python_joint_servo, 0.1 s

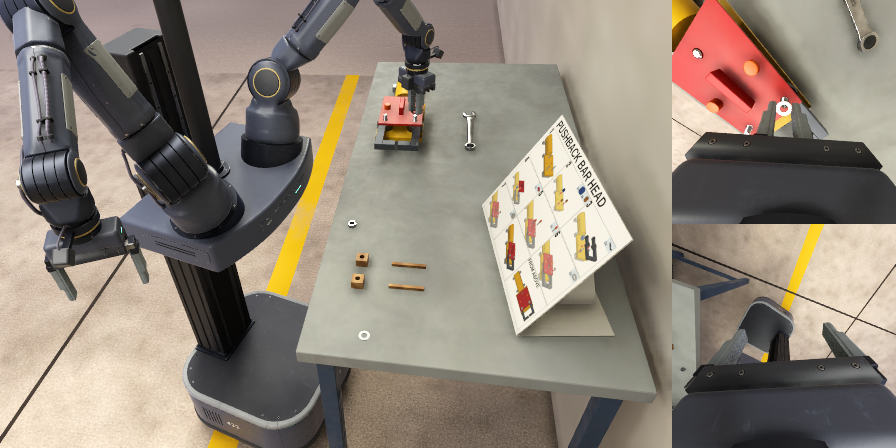R joints 26 -27 -35 126 -29 61 0, 98 -450 1075, 0 0 -100, -76 -65 0, 110. L joints 12 37 -54 98 27 44 -14, 320 539 932, 0 0 -100, 86 -51 0, 21. Torso joints 591. Base. Camera 750 -823 1712, -36 67 -65, 90 42 -7
right.servo_j([0.453, -0.474, -0.617, 2.199, -0.502, 1.069, -0.005])
right.gripper.move(0.110)
left.servo_j([0.217, 0.638, -0.946, 1.712, 0.466, 0.760, -0.240])
left.gripper.move(0.021)
torso.move(0.591)
base.move(0.000, 0.000, 0.000)

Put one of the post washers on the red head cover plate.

left.servo_j([0.211, 0.637, -0.948, 1.716, 0.465, 0.759, -0.236])
left.gripper.move(0.000)
